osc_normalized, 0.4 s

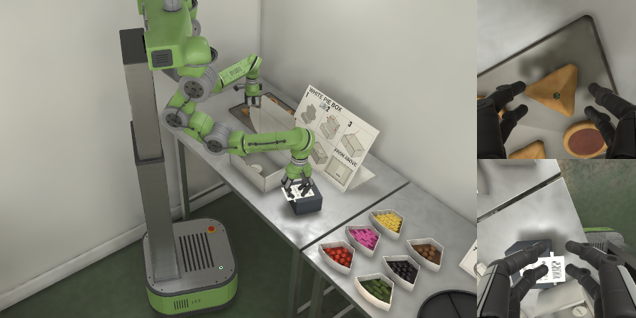R 404 -366 164, 0 0 -100, -100 0 0, 24, tips 18 -20 147, 18 20 147, -18 20 147, -18 -20 147. L 413 371 39, -1 0 -100, 9 100 0, 84, tips 19 50 147, 18 -50 147, -18 -49 147, -18 50 147. Base. Camera -122 -1708 1562, 17 74 -66, 97 -22 0

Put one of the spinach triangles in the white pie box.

[-0.001, -0.002, 0.000, 0.000, 0.000, 0.000, 0.62, 0.000, 0.000, 0.000, 0.000, 0.000, 0.000, 0.000, 0.000, 0.000, 0.000, 0.000, 0.000, -0.005, -0.011, -0.028, 0.000, 0.000, 0.000, -0.33, 0.000, 0.000, 0.000, 0.000, 0.000, 0.000, 0.000, 0.000, 0.000, 0.000, 0.000, 0.000, 0.000, 0.000, 0.000]
